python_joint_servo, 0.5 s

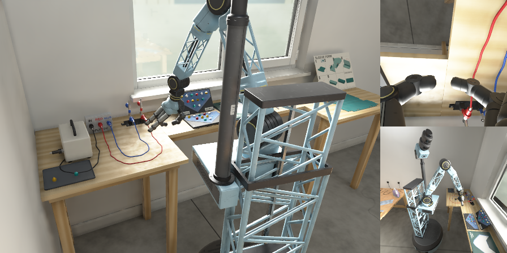R joints -21 22 3 129 -7 12 -70, 575 225 62, 26 10 -96, -19 98 6, 24, tips 0 -25 158, 30 125 157, 0 23 160, -30 119 162. Torso joints 479. Base. Camera -785 579 773, 84 -29 -46, -31 -95 3
arm.servo_j([-0.371, 0.390, 0.051, 2.259, -0.129, 0.215, -1.215])
arm.gripper.move(0.024)
arm.move_thumb(0.000, -0.025, 0.158)
arm.move_index(0.030, 0.125, 0.157)
arm.move_middle(0.000, 0.023, 0.160)
arm.move_ring(-0.030, 0.119, 0.162)
torso.move(0.479)
base.move(0.000, 0.000, 0.000)

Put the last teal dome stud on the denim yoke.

arm.servo_j([-0.573, 0.399, 0.087, 2.249, -0.163, 0.214, -1.169])
arm.gripper.move(0.025)
arm.move_ring(-0.030, 0.124, 0.156)
base.move(0.000, 0.000, 0.001)
